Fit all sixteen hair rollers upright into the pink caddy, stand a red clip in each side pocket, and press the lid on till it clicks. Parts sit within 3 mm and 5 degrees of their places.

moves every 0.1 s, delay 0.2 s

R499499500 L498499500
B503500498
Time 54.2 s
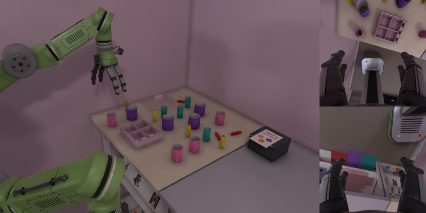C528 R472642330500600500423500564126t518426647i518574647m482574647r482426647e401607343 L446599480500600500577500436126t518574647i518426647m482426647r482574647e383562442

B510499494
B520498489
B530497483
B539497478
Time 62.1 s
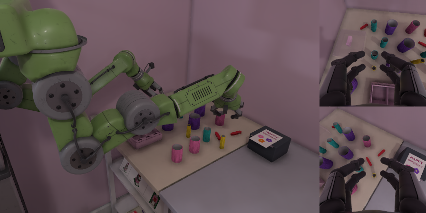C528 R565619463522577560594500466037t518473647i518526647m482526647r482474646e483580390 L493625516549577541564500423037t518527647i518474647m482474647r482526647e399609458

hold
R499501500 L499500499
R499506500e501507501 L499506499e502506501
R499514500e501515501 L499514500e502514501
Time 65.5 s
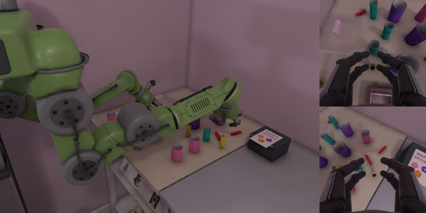C528 R565629463522577560594500466037t518473647i518526647m482526647r482474646e483589390 L494646515549577541564500423013t518515645i518486645m482484646r482516646e397621456

R499503498 L499486499
R500507497e501509500 L498473497i500503499m500514495r500486495
R501512496 L495461494500502500500t500507504i500489505m500499502r500501502
R501515496e501506500 L489457486500504500500e501493500
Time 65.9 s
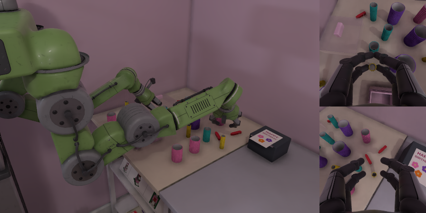C528 R565630462522577560594500466037t518473647i518526647m482526647r482474646e482591390 L494641515549577541564500423000t518508643i518495642m482485645r482515645e398620457

R501513497e500499499 L482463475500507500500e492497495
R499511498 L476478465500510500500t500503500
R499508499 L472493460500512500500m500502500
R499505500 L474508464500511501500r500498500
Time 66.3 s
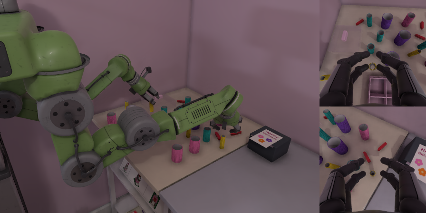C528 R566636461521577561594500466037t518473647i518526647m482526647r482474646e483592390 L487626505553576537557500418014t518515647i518485647m482483647r482517647e394618455

R499502500 L481518474499507501500
R499501500 L490521485499504500500m500502499r500498499
L496515494r500498499
L499508499r500497499
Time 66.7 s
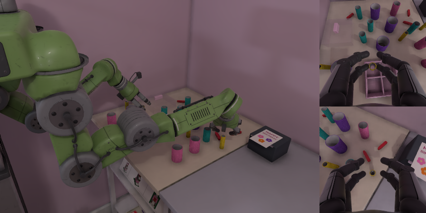C528 R566638461522577561594500466037t518473647i518526647m482526647r482474646e483593390 L480632494557576531547500412015t518516646i518485647m482484647r482517647e382621449

Lm500502499
Re502523501 Lr500497499e506507503
Le506507503
Lm500503499
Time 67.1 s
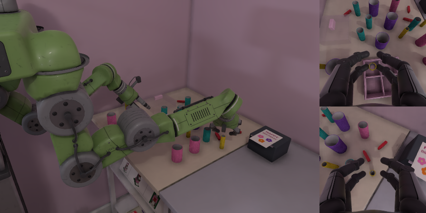C528 R565638461522577560594500466037t518473647i518526647m482526647r482474646e483596390 L480633494557576531547500412015t518516646i518485647m482483647r482516647e381622449

hold
Lm500503498r500497498
hold
R499502501 L498504499
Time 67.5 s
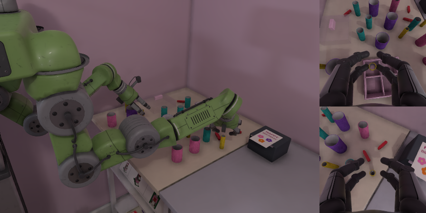C528 R566638461522577560594500466037t518473647i518526647m482526647r482474646e483599390 L480634494557576531547500412015t518516646i518485647m482484647r482516647e382623449

R499508503 L498513498m500503499
R499514503 L498521499m500504499
R499518501 L499525499
R499515500 L499521500
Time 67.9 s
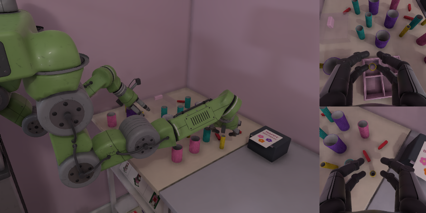C528 R566642462522577560594500466037t518473647i518526647m482526647r482474646e483600390 L479640494557577530547500412015t518516646i518485647m482484646r482516646e380624448

R499510499 L499514499
R499504500 L499506499r500496500
Lm500504500
L499500500
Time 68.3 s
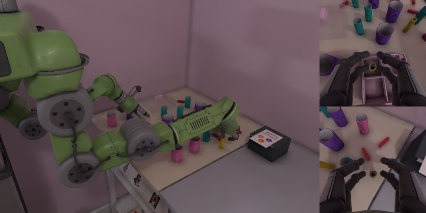C528 R566646462522577560594500466037t518473647i518526647m482526647r482474646e483602390 L479645493557576531547500412015t518516646i518485647m482484646r482516646e377626447

hold
hold
Rt500506500i500494500m500494500r500505500 Lt500506500i500494500m500497499r500502499
R499499499t500511500i500489500m500489500r500510500 Lt500511500i500488500m500490499r500510499
Rt500503499i500494498m500494498r500505499 Lt500515501i500484500m500482499r500517499
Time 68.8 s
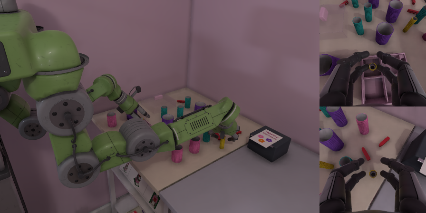C528 R566646462522577560594500466035t518475647i518525647m482525647r482475646e483602390 L479645493557576530547500412018t518517646i518483647m482484647r482517647e378626447

Rt500501500i500498500m500498500r500501500 Lt500511500m500485500
Rt500503500i500497500m500497500r500504500 Lm500491500r500509500
Rt500505499i500495499m500495499r500505499
Rt500501500i500499500m500499500r500501500
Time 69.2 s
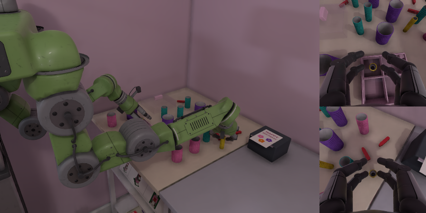C528 R565646462522577560594500466024t518480646i518519646m482519646r482480646e483602390 L479645494557576530547500412046t518531647i518469647m482468646r482531646e377626447

Rt500501500i500499500m500499500r500501500
Rt500504499i500494498m500493498r500507498
Rt500509497i500487495m500486495r500514495
Rt500510496i500485494m500484493r500516494
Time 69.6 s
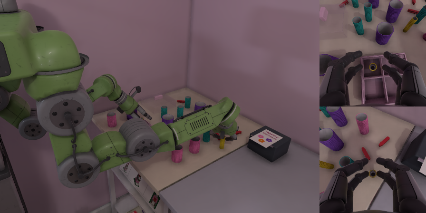C528 R565646462522577560594500466017t518483646i518516646m482517646r482483646e483602390 L479645493557576531547500412049t518532646i518468647m482467646r482533646e377626447

Ri500490496m500485494
R499494500t500494503i500510504m500501501r500500501 L499497500
R498484500e500498501 L499494500
R491471502t500494503i500510504r500500501e496495500 L501488501
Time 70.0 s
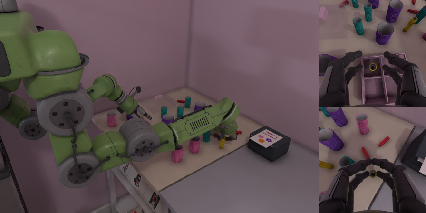C528 R565646462522577560594500466000t518491643i518504642m482515646r482485646e483602390 L479645493557576531547500412049t518532646i518468647m482467646r482533646e378626447

R480461504e490498500 L503481504500501500500e513496505
R468460508m500499500 L508477509500502500500e521496508
R457469510500499500500r500502500 L512479515500502500500
R450478513m500498500 L518483521500503500500
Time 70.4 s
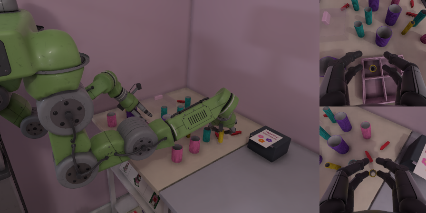C528 R558632464522576561594500466014t518485647i518515646m482517647r482483647e478601390 L481638495557577530546500411049t518532646i518468647m482467646r482533646e382625449

R446488514 L520490524500503500500
R444494514500498501500m500497499r500502499 L521493525500503500500
R444499513 L521496524500503500500
R444500514 L522498524501503500500
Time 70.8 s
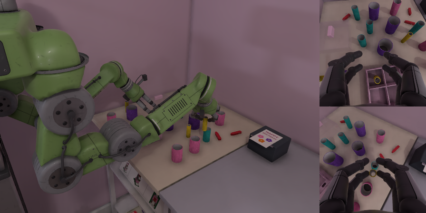C528 R540625469522576561594499466015t518485647i518515646m482517647r482483647e466604388 L488634503558577527543500410049t518532646i518468647m482467646r482533646e394622455

R443500514500498501500r500503499 L522499525501504499500
R443500514 L522499525500504499500
R443501513m500497499 L521500525500503500500
R444502514 L519502522501502500500
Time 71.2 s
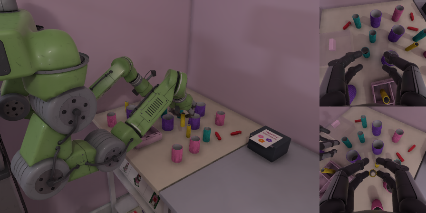C528 R518625475521576561595499468015t518485647i518515646m482516647r482483647e455609384 L498633514559577524538500408049t518532646i518468647m482467646r482533646e404620463

R444503514500498500500m500497498 L516506517501502499500
R451509512r500503498 L510509511500502499500
R463517508 L505509505
R477520504500499501500m500497499r500504498 L501507501
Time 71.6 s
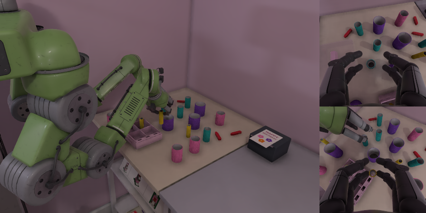C528 R495626481520576561595499470015t518485647i518515646m482516647r482483647e448612380 L505635522560577522535500406049t518532646i518468647m482467646r482533646e411618468

R490515501 L500505499
R497507500r500504499 L500502499
hold
Rm500496499
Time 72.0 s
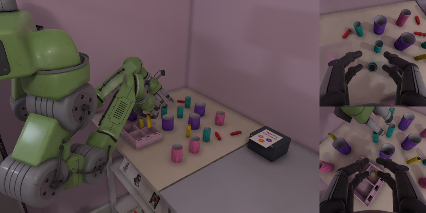C528 R487633482520576562595500470015t518485647i518515646m482516646r482484646e447614378 L506638523560577522534500406049t518532646i518468647m482467646r482533646e411619468

hold
Rr500504500
R500505499 L499503500
R500514499e500511500 L500509500e500500500
R500522500 L500515499
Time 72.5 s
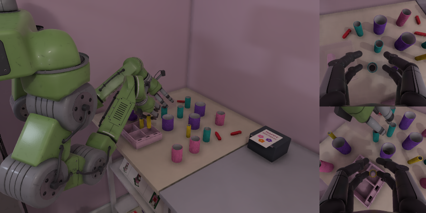C528 R487633483519576562596500470015t518485647i518515646m482516646r482484647e447614378 L506638523560577522534500406049t518532646i518468647m482467646r482533646e411619468

R500525500m500495500 L500519499
R499522499 L499516499
R499514498m500495499r500504498 L499510499
R499506499 L499504499
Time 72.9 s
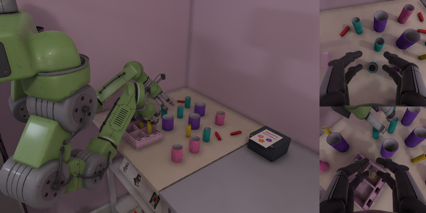C528 R487643483519577561596500470015t518485647i518515646m482516647r482484647e446619377 L506644523560577522534500406049t518532646i518468647m482467646r482533646e409621467

hold
hold
hold
Rt500494500i500506500m500501498r500499499 Lt500495500i500506499m500505500r500495500
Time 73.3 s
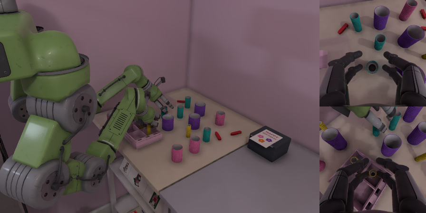C528 R487645483519576562595500470015t518485647i518515646m482516647r482484646e446619376 L506646523560577522534500406049t518532646i518468647m482467646r482533646e409622467

Rt500489500i500511500m500508498r500492499 Lt500489500i500511499m500511500r500489500
Rt500484500i500516500m500516499r500484499 Lt500498500i500505499m500504500r500496500
Rt500483500i500518500m500522500r500478500 Lt500494499i500510498m500510498r500490498
Rt500487500i500514500m500517501r500484501 Lt500497500i500502500m500502500r500498500
Rm500509501 Li500502501m500504501r500496501
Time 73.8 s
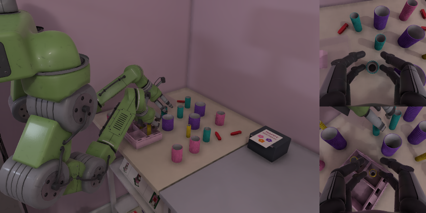C528 R487645483519576562595500470046t518469647i518530647m482529646r482470646e446620376 L506646523560577522534500406034t518526646i518476646m482475646r482525646e409622467

Lt500499500i500501500m500502500r500498500
Lt500494498i500510497m500511497r500489497
R500494499 L499495500t500489496i500516494m500517494r500483494
R501486497 L499487499i500514496
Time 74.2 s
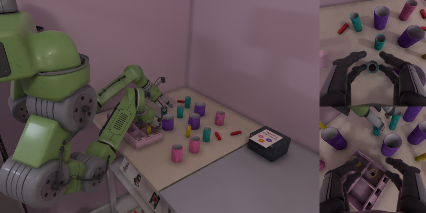C528 R487645483519576562596500470061t518461647i518538646m482539647r482462647e446620376 L506646523560577522534500406025t518521646i518480645m482478646r482522646e409622467

R507477490500503500500 L497474497t500505502i500492503m500500501r500501501
R515472478500507500500 L494462492m500499501
R523474467500510500500 L487458484i500488504e497492496
R529485459500511500500 L478464475
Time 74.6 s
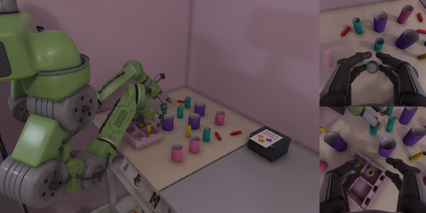C528 R490637479522576561594500466061t518461647i518538646m482539647r482462647e446617375 L505637522560577522534500406020t518519646i518483645m482477647r482522647e409619467

R532493456500512500500 L471475468m500501500
R532498455499513500500 L468486463r500499500
R532499456499514500500 L466495461
R532500456499514500500 L465499461m500502500
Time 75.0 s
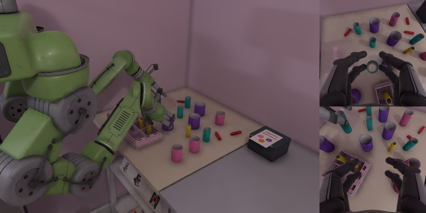C528 R503633461531576557587500451061t518461647i518538646m482539647r482462647e442616368 L495626510561576522535500406027t518522646i518479646m482477647r482523647e401618461

R529504460500512499500 L468500465r500498500
R523509468500509499500 L474500471500500500500
R515512479499506499500 L483502480
R507511490499504500500 L491504489m500502499r500498499
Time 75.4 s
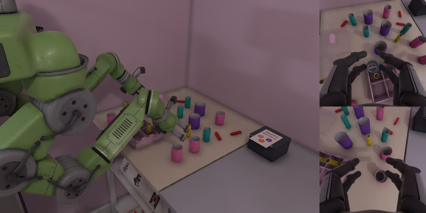C528 R515634445540576551579501438061t518461647i518538646m482539647r482462647e438616365 L482625496561576523535500406027t518522646i518479646m482478647r482523647e387619452

R502507497 L496504496499500501500
Lr500497499
Lm500502499
L500500499
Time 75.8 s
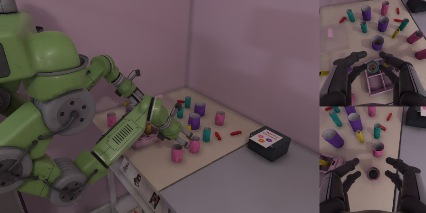C528 R517638443541577549576500435061t518461647i518538646m482539647r482462647e437617365 L480627494560576523535500406027t518522646i518479646m482478647r482522647e384620450

Lm500503499
R500502500 L499504498
R500505500e500500500 L499512498r500497499e497510499
R500510500 L499522498
R500515499 L499529498
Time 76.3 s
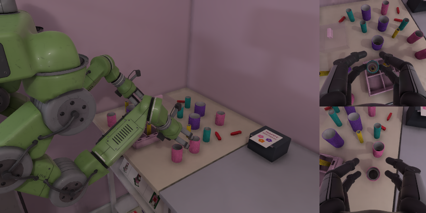C528 R517638443541577549576500435061t518461647i518538646m482539647r482462647e437617365 L480628493560577522535500406027t518522646i518479646m482478646r482522647e384621450

R500516500 L499530499
R499514500 L499529500
R499508500 L499522500
R500505499 L499513499
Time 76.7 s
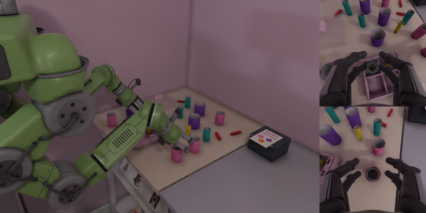C528 R517644443541577549576500435061t518461647i518538646m482539647r482462647e436619364 L480639493560577522535500406027t518522646i518479646m482478646r482522647e380626448

L500505499m500504500
Lr500497499
R499499500
Lm500504499
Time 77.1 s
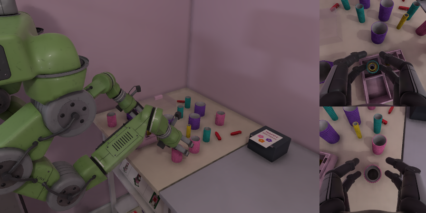C528 R517646443541577549576500435061t518461647i518538646m482539647r482462647e435619363 L480644493560577522535500406027t518522646i518479646m482478647r482522647e379627447

hold
L499499500t500499500i500502500m500505499r500496499
Lt500493498i500510497m500512496r500489497
L500499501t500487496i500518493m500521492r500481493
L501500503t500486495i500520492m500524490r500476491
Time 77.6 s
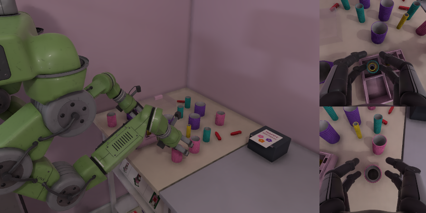C528 R517646443541577549576500435061t518461647i518538646m482539647r482462647e435619363 L480644493560577522535500406023t518520646i518481646m482479647r482522647e379627447

L501500504t500505502i500493503m500501500r500498500
L501500504
L501500503
Lr500496499
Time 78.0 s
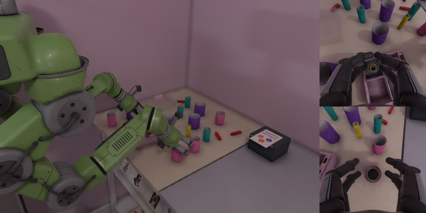C528 R517646443541577549576500435061t518461647i518538646m482539647r482462647e435619363 L480644494560577522535500406014t518517646i518486645m482478647r482522647e380627448

hold
L499500498
L498500496i500499500m500503499r500495499
L498499496
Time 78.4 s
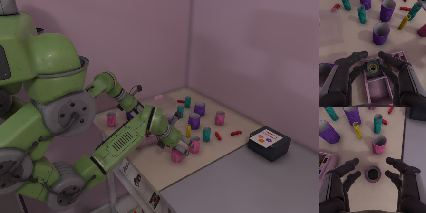C528 R517646443541577549576500435061t518461647i518538646m482539647r482462647e435619363 L480644495560577522535500406023t518520646i518481647m482478647r482522647e380627448

L498500497m500504499r500495499
L499502498r500495499
Lm500505498
Lm500506498r500494499
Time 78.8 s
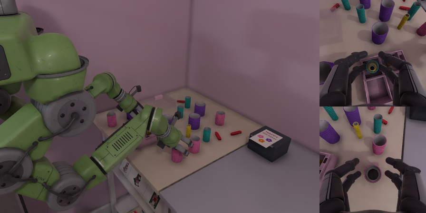C528 R517646443541577549576500435061t518461647i518538646m482539647r482462647e435619363 L480645493560577522535500406024t518520646i518480647m482478647r482521647e379627447

L500501500
hold
Lm500507499
Rt500506500i500494500m500494500r500506500 Lt500506500i500494500m500500499r500500499
Rt500511500i500489500m500489500r500511500 Lt500512500i500489500m500494499r500508499
Rt500504499i500495499m500495499r500505499 Lt500511500i500489500m500491499r500510499
